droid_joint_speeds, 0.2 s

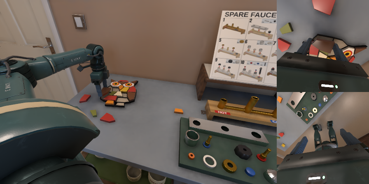R joints 145 20 -104 91 -39 97 -113, 350 -46 352, 0 0 -100, 0 -100 0, 110. L joints 75 90 -76 80 -89 89 -61, 365 608 54, 1 -1 -100, 78 63 0, 72. Torso joints 342. Base. Head 45 34. Camera 92 63 438, 58 58 -57, 71 -71 0

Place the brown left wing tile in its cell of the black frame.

[0.00, 0.00, 0.00, 0.00, 0.00, 0.00, 0.00, 0.00, -0.01, -0.03, -0.01, -0.04, -0.01, 0.00, 0.01, 0.39, 0.000, 0.000, 0.000, 0.00, 0.00, 0.00]
